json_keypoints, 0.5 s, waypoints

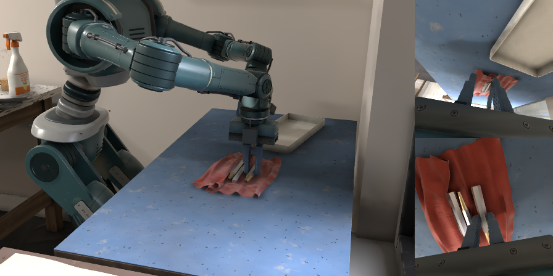R 451 -212 20, 0 0 -100, 98 -19 0, 15. L 418 -7 75, -12 -57 -81, 98 -19 -1, 30. Base. Camera 502 -1341 475, -13 94 -32, 99 15 1
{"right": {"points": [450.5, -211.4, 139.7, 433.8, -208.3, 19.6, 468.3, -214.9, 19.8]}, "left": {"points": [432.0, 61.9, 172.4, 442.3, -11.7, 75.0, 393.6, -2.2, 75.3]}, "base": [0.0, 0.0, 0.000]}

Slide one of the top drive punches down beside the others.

{"right": {"points": [451.6, -211.4, 144.1, 426.5, -207.0, 24.2, 475.9, -216.5, 24.0]}, "left": {"points": [432.1, 61.8, 172.3, 442.4, -11.8, 74.8, 393.6, -2.2, 75.1]}, "base": [-0.2, 0.0, 0.000]}
